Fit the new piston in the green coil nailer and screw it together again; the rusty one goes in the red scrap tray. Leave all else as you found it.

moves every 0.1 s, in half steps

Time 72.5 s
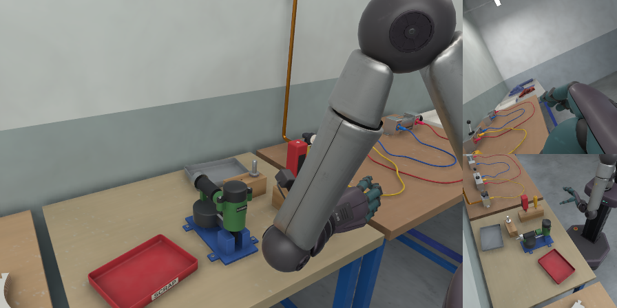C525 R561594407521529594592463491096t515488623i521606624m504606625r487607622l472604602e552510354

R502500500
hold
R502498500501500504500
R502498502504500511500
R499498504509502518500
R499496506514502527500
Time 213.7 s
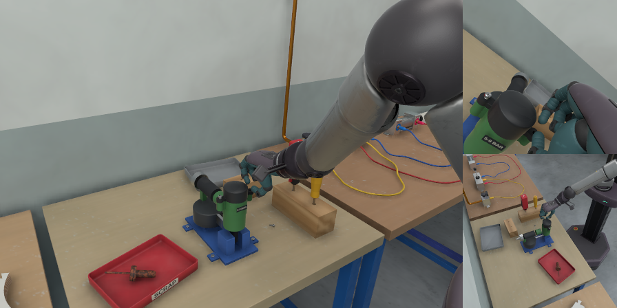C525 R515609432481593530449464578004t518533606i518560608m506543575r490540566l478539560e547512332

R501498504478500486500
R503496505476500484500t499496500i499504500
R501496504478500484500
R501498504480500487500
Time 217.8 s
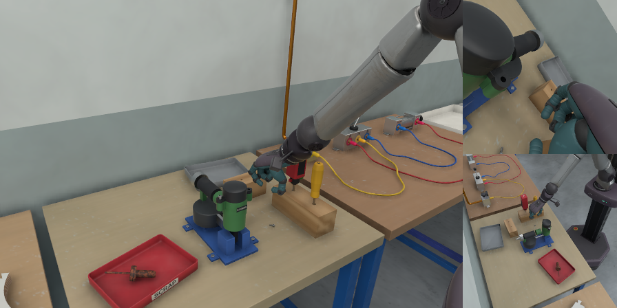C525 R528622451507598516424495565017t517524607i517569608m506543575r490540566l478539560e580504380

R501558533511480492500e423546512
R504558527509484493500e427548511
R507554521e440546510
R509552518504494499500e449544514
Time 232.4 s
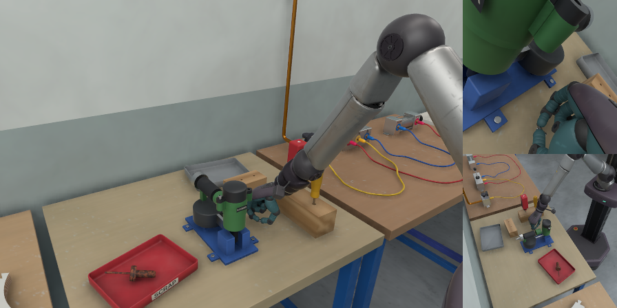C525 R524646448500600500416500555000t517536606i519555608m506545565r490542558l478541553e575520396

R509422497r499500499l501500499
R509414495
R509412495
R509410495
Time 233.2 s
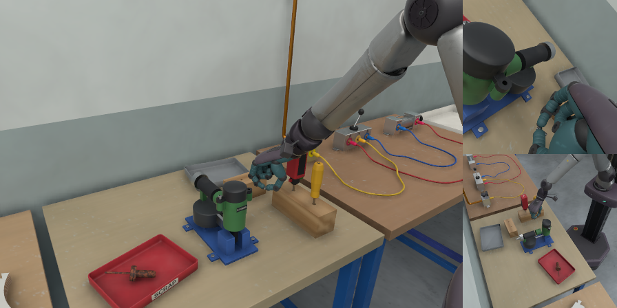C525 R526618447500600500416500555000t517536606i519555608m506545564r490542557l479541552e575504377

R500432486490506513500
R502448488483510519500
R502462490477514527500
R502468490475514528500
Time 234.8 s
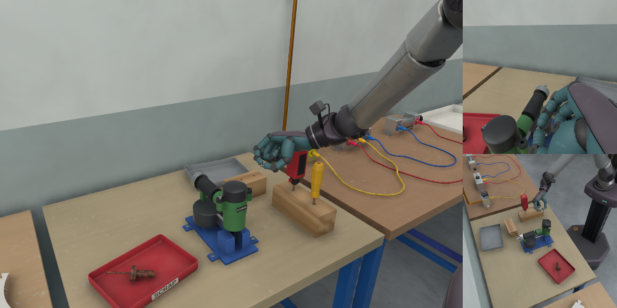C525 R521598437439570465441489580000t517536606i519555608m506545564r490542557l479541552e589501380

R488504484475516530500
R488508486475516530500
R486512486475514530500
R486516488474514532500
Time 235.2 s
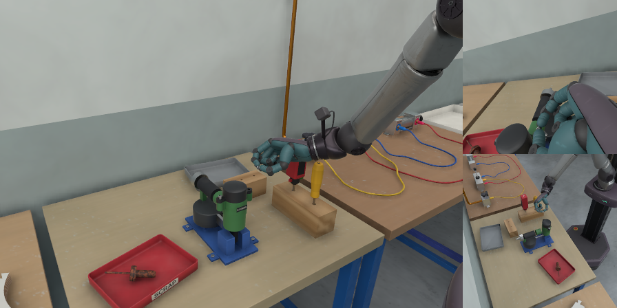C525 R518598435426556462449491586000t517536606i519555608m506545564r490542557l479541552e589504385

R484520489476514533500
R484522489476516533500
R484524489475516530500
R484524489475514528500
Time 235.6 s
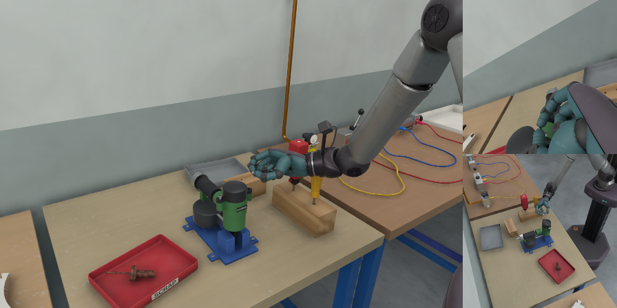C525 R515601433413533463459496591000t517536606i519555608m506545564r490542557l479541552e588510393

R485524492480512523500
R491526494487508516500
R495524495
R499522496
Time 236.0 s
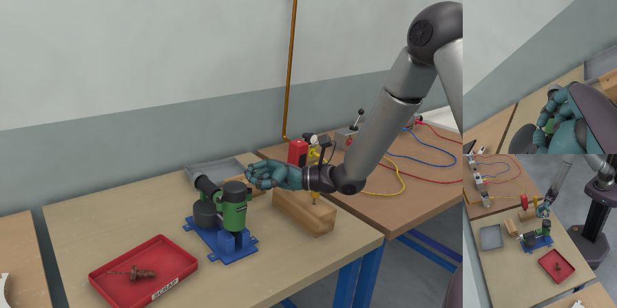C525 R512605433409520465464500593000t517536606i519555608m506545564r490542557l479541552e587516398

R500514498
hold
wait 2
R502500498
R503502496
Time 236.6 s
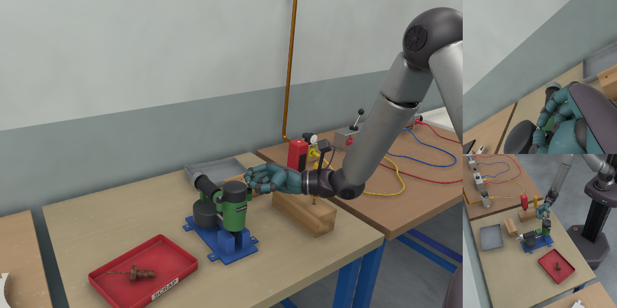C525 R512607433408520465464500593000t517536606i519555608m506545564r490542557l479541552e587518400

hold
R503502496
hold
hold
R502500498
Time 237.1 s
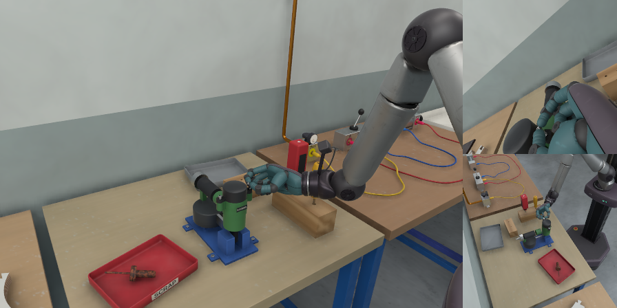C525 R512608432408520465464500593000t517536606i519555608m506545564r490542557l479541552e587518400

Rt501503499i501495497
hold
hold
hold
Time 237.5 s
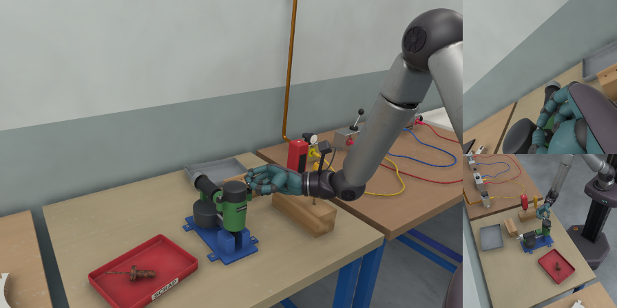C525 R512608432408520465464500593000t518536606i519555607m506545564r490542557l479541552e587519400

R500500498
hold
R500502498
hold
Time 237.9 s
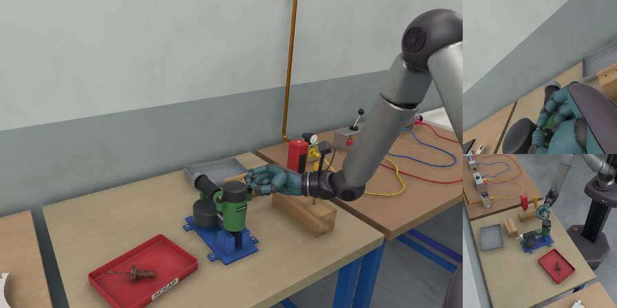C525 R512608432408520465464500593000t518536606i519555607m506545564r490542557l479541552e587519400

hold
hold
R502500498
R502502498
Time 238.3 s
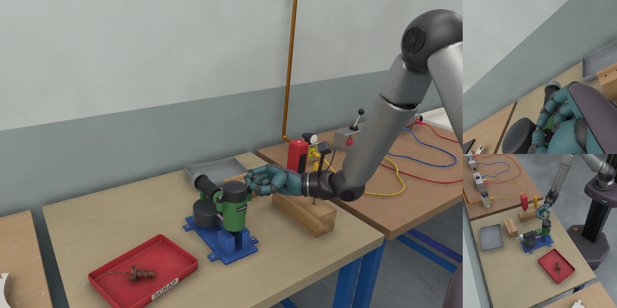C525 R512608432408520465464500593000t518536607i519555607m506545564r490542557l479541552e587519400

R502504498
hold
hold
hold
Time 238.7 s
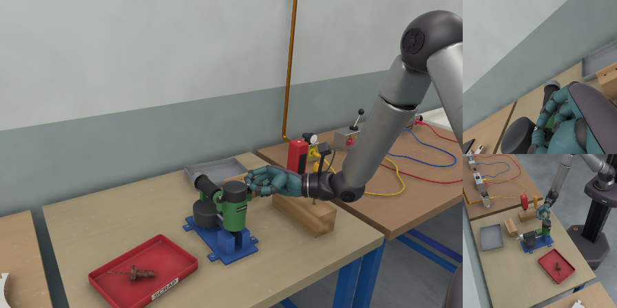C525 R512609432409520465464500593000t519536607i519554607m506545564r490542557l479541552e587519401

hold
Rt500502499i500498499m500500501l500500501
R502500500t499502499m500499502r500500501
R504500501r500499502l500499502
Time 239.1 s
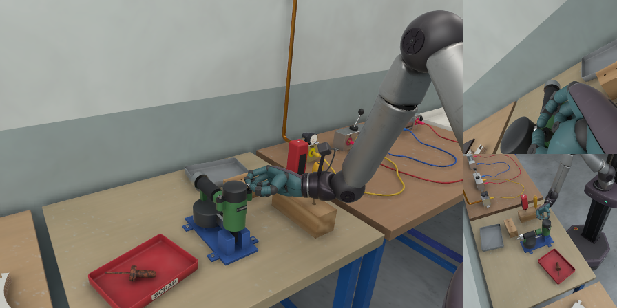C525 R512609432409520465464500593000t518536607i519554607m506544566r490542558l478541553e587519401

Rm500500502
hold
Rr500500501l501500501
Rm500500501
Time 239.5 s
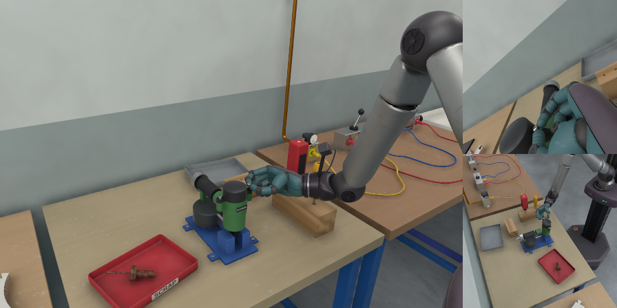C525 R513609433408520465464500593000t518536606i519554607m506544567r490541559l478540554e587519401

hold
hold
R502498500
R502500500
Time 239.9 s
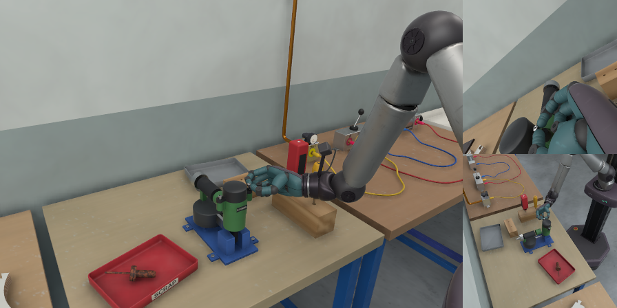C525 R513609433409520465464500593000t518536606i519554607m506544568r490541560l479540555e587519401

hold
hold
R502500498
R502500498
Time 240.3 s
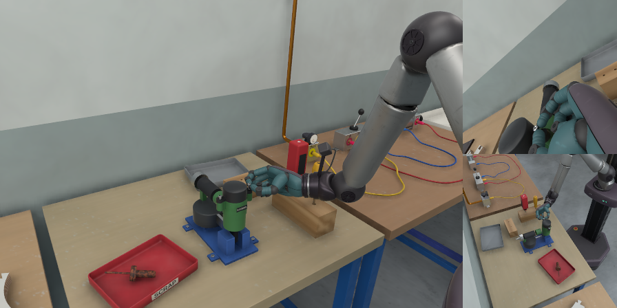C525 R513609433408520465464500593000t518536606i519554607m506544568r490541560l479540555e587520401

hold
hold
hold
R500500498
R500502498
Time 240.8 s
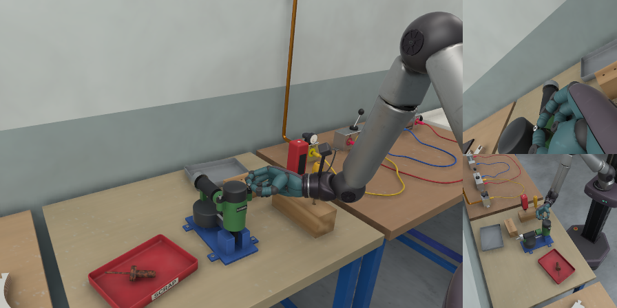C525 R513610433408520465464500593000t518536606i519554607m506544568r490541560l479540555e587520401

hold
R500502498
Rt500501500i500499500
R502500498t500499500i500501500
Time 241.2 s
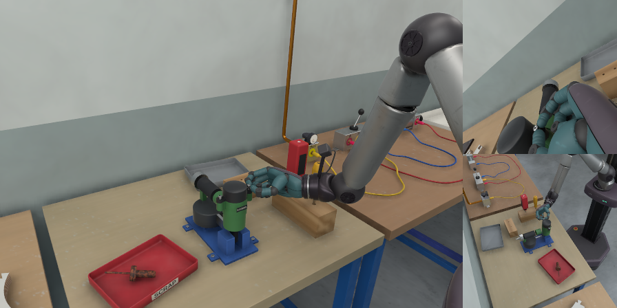C525 R513610433408520465464500593000t518536607i519555608m506544568r490541560l479540555e587520402

Rt500496500i500503500
Rt500494502i500506500
Rt500493501i499508500m500500502r500500502l500500502
Rt500497500m500499505
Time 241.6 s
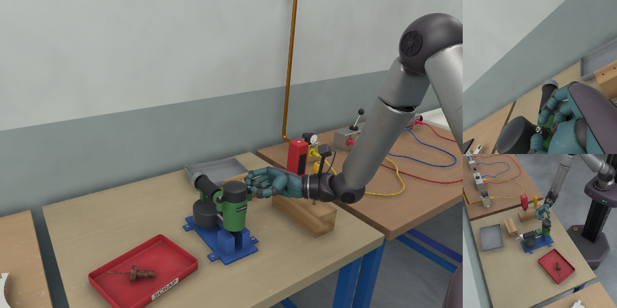C525 R513610433409520465464500593007t518531608i519560608m506544568r490541561l479540555e587520402

Rr500500503l500500503
Rt500501499m500500504
Rr500500502
Rr500500502l500500501
Rm500500501
Rr500499501
Rr500499501l501499501
hold
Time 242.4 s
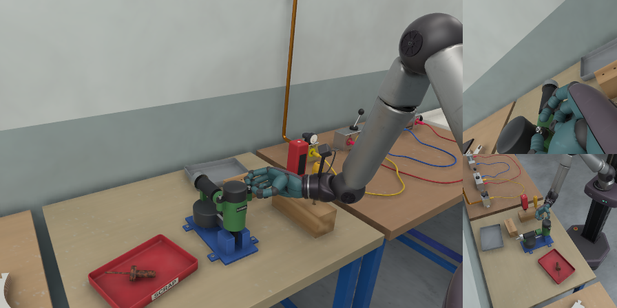C525 R513610433408520465464500593008t518530606i518564608m506543574r490541565l478540559e587520402

R502490498
R502476500
R504454499
R506432499
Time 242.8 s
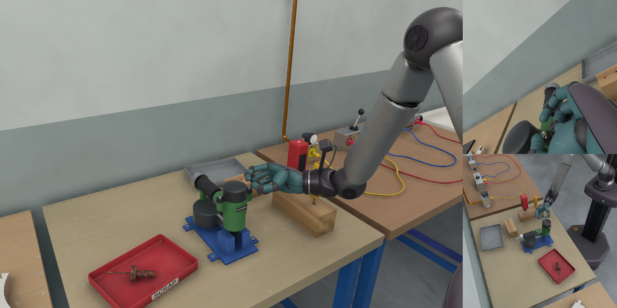C525 R513607433408520465464500593008t518530606i518564608m506543574r490540566l479539559e587518400

R507414497
R507406497
R507420497
R505448497
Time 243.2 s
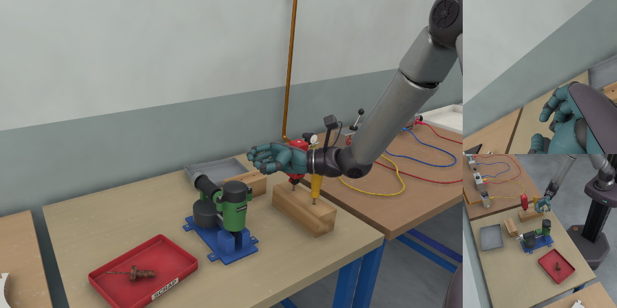C525 R514593433408520465464500593008t518530606i518564608m506543574r490540566l479539559e591508391

hold
hold
hold
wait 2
R498502502503502496500
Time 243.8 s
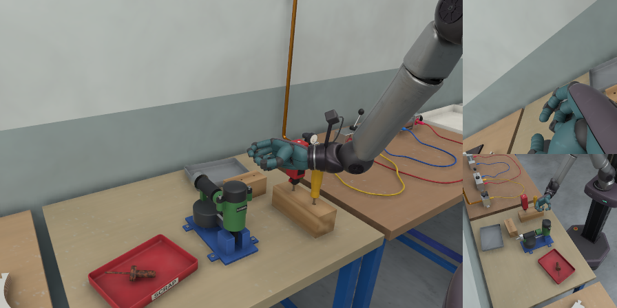C525 R514591433409520465464500593008t518530606i518564608m506543574r490540566l479539559e592506389

R491504507509502491500
R482508513517504483500
R474512520523506473500e489490482
R470514525530508464500e486484473
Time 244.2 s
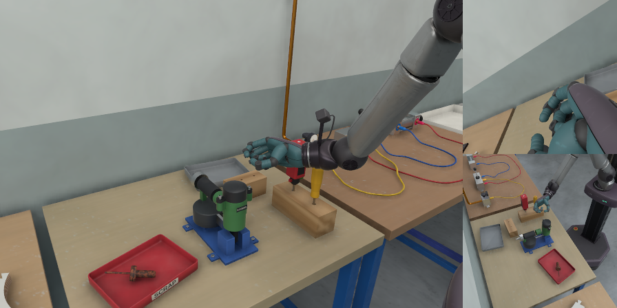C525 R511593435410533470466495594008t518530606i518564608m506543574r490540566l479539559e590505387

R465514529536510455500e483482467
R463512528539510450500e478478458
R465508527540510444500e477476452
R468504521538508439500e478476448
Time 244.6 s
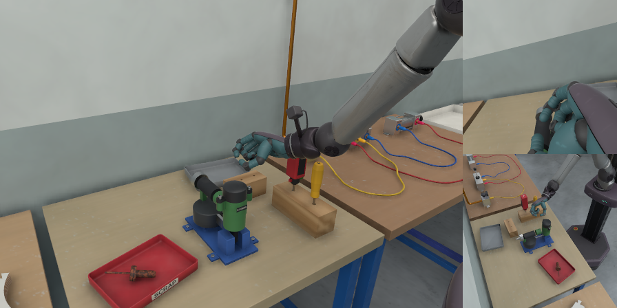C525 R505596441423562484468484593008t518530606i518564608m506543574r490540566l479539559e587502381

R474498512537504435500e481474444
R479490503533502434500e483476443
R485484490529498434500e487476441
R492478476523496435500
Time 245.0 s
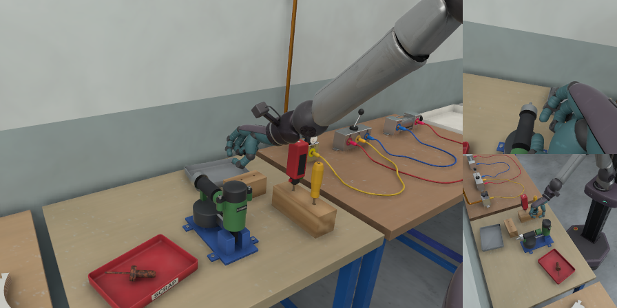C525 R503596442451587498462480590008t518530606i518564608m506543574r490540566l479539559e584498372

R498474465518494438500e493478444
R501472456511492443500e494480448
R506472448506490448500e497484453
R507472446501488454500e500486462
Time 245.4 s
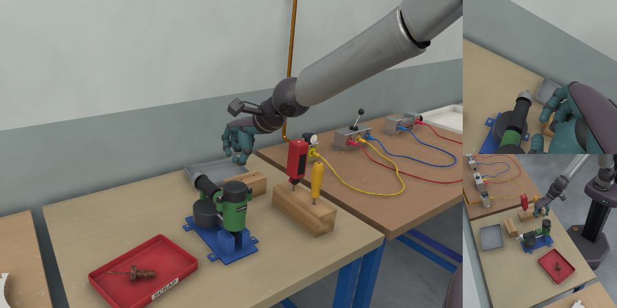C525 R503593436477597503454487588008t518530606i518564608m506543574r490540566l479539559e583495364

R508474449500488462500e503490468
R507478455499488469500e502492476
R508484465498490477500
R506490477498494486500
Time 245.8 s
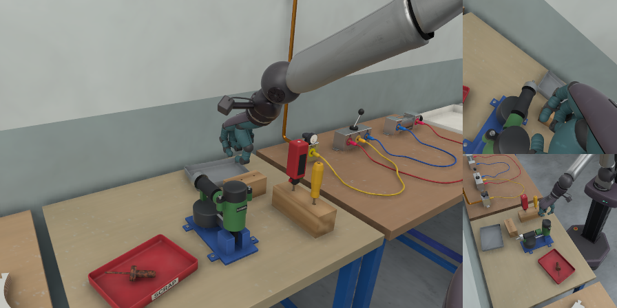C525 R505589428498600501446498584008t518530606i518564608m506543574r490540566l479539559e584493359

hold
hold
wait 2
Rt500498502i499502504m500500502
Rt500490511i498512513m499502515r500498507l500499503
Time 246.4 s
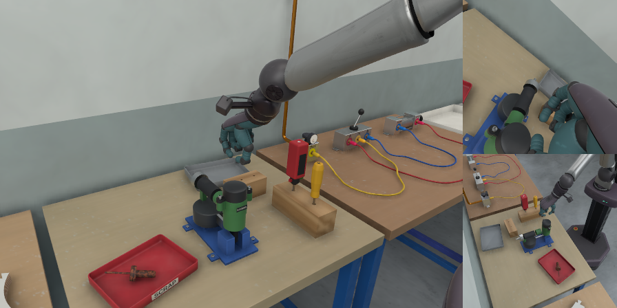C525 R505589427500600501446499584009t518530607i518564608m506543575r490540566l479539559e584493358

R502498500t501475517i500528517m498515536r499505532l502497517
Rt501465515i503536512m498547547r497535553l498515542
Rt499471507i504526504m498559534r497558547l493550544
Rt497482500i504512499m500542514r497557524l492563525
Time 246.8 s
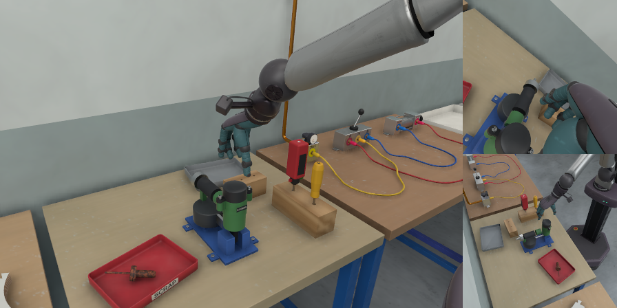C525 R505589427500600501446499584089t518494625i520603625m504592626r487581623l475567608e584493358

Rt497492498i502504499m500522501r501532504l494547503
Ri501503499m500509500r501515498l500521494
Rt499498499r501508498l501507497
R504498501t499502501i500498501m500498500r500501499l501497501
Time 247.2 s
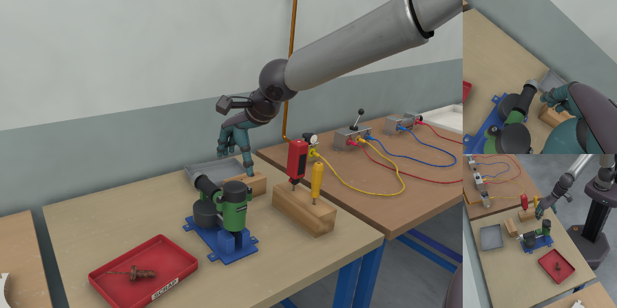C525 R505589427499600501446499584096t515489623i521605624m504606626r488605622l473602604e584493358

R519496517t500513501i500488501m500488500r500489500l500495503
R544492544t500516501r500488500l500494503
R568488570500502500500t500512501i500489500m500489500r500489500l500492503
R585484589t500506500i500492499m500490499r500496500l500492503
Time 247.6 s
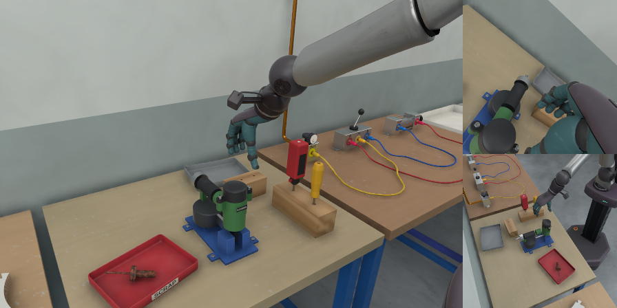C525 R512588434500600501446499584073t515504627i521591626m504592626r488592622l473592608e587493360

R591484598i500496500m500495500r500495500l500497501
R597486601500502500500t500501498i500497500m500496500r500496500l500498501
R597490601t500497499i500497500m500498500
R597494601498502500500t500498500i500499500m500499500r500499500
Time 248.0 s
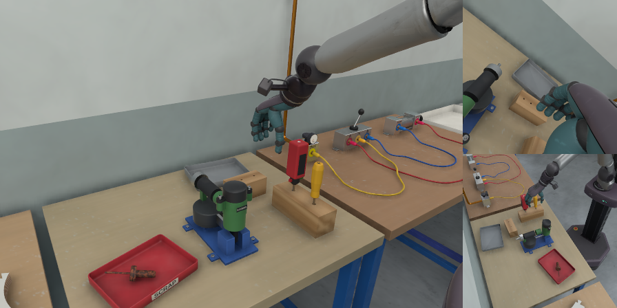C525 R527586451500600501447499585068t515504624i521586625m504587625r488588622l472589609e593493366

R597500601t500502500i500499500m500499500r500499500
R597504601t500501500l500501500
R590506592500502500500t500502500i500499500l500500499
R578506580t500501500i500501500l500501500
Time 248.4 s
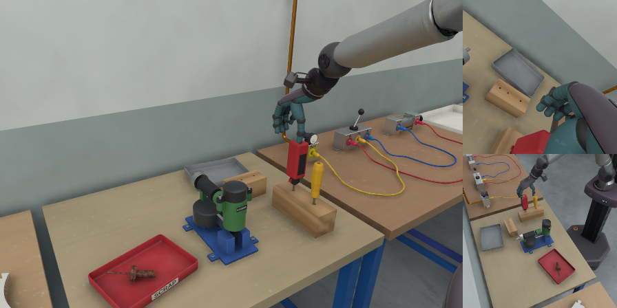C525 R543586467500600500447500585067t515505624i521586625m504586625r488587622l473587610e600496375

R556504556t500503500i500499500m500499500l500501500
Rt500508500i500496500m500498500
Rt500501500i501500500m500501500
Rt499500500i500501500m500501500
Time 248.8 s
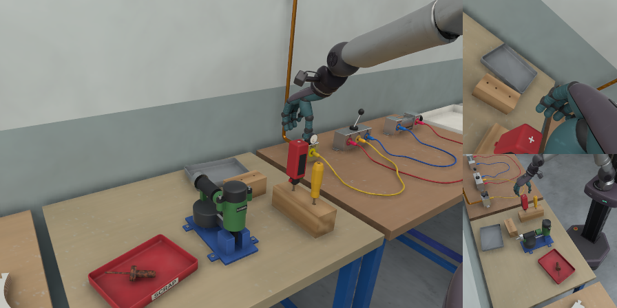C525 R548587472500600500448500585060t515510625i521584625m504585625r488587622l472589609e603498380

Rt500498500
R502498498
R502506498t500504500i500496500m500495500r500495500l500496500
R504530501500498502500
R506556501497496504500t500501500i500499500m500499500l500496500
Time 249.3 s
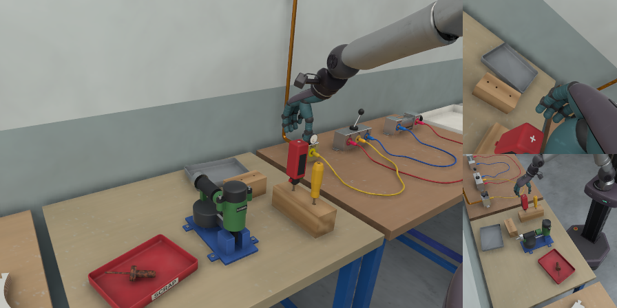C525 R548589472500600500447500585057t515511625i521582625m504582625r488583622l473585609e603499380

R506574501497496504500t501513499i500494500m500497500
R504578499t500502500i500498500m500499500
R501576496t500511499i500493500m500495500
R501566496t499495500i500502500m499500500
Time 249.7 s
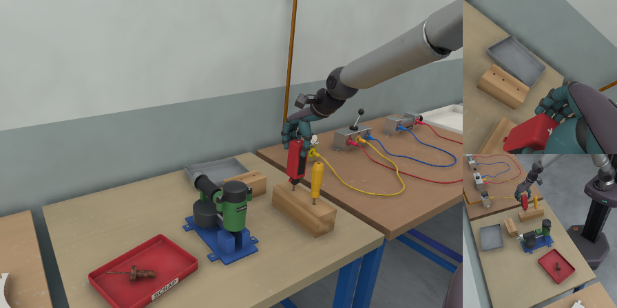C525 R548602473498600499446500584046t515518624i521578626m504580625r488582622l473584609e604503386

R501544496m500501500
Rt500493500
Rt500497500
Rt500509500i500491500m500491500r500492500l500493500
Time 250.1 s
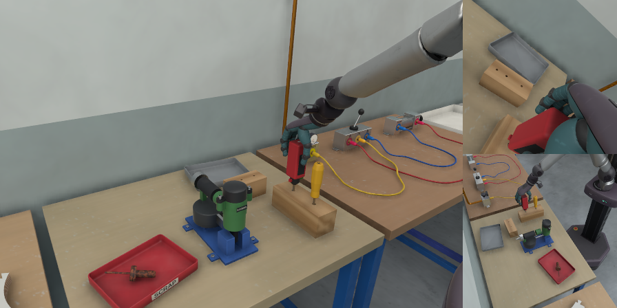C525 R548606473498600499446500584054t515512624i521581625m504581625r488582622l473584609e603504389

Rt500513500i500488500m500488500r500488500l500489500
Ri500488500m500488500r500488500l500489500
Rt500501500i500498500m500498500r500494500l500491500
Rt501512498i500495499m500498499r500498499l500496500
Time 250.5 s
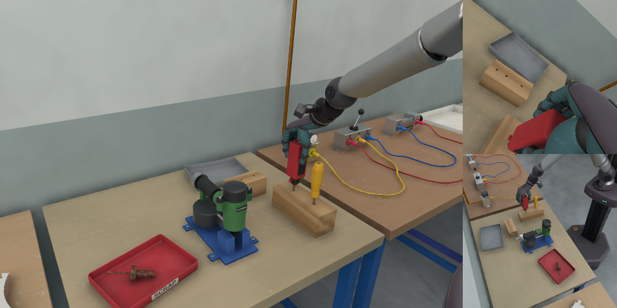C525 R548606473498600499446500584039t515518625i521572626m504572626r488571622l472571610e603504389

Rt503530491i499487496m500495497r500496499
Rt505544483i499478493m500490496r500494498
Rt504543482i499477492m500489496r500494499
Rt503543482i500474492m501486496l500497500
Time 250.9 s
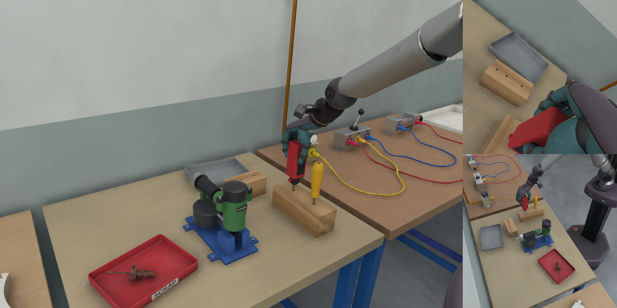C525 R548607473498600499446500584035t517522624i520573625m503572625r487571622l472570610e603504389

Ri500473492
Rr501494498
Rt502541483i499474492
Rt501540484i499475492m500487496
Rt501538485i500476493m500488496r501495499
R500496498t501537486i500477493
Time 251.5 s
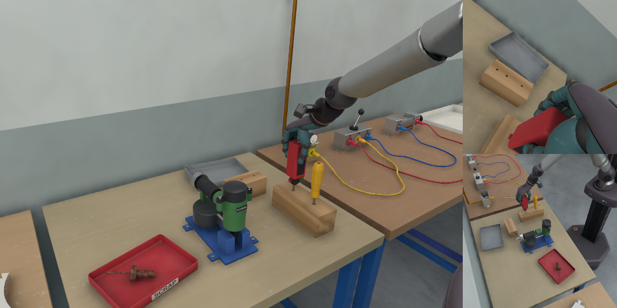C525 R548606472498600499446500584036t516522624i521572626m504572625r488571621l472567610e603504389

R502474498t500536486
R502440500t500536487r500495499
R502404500i499478494m501489497
R502382498
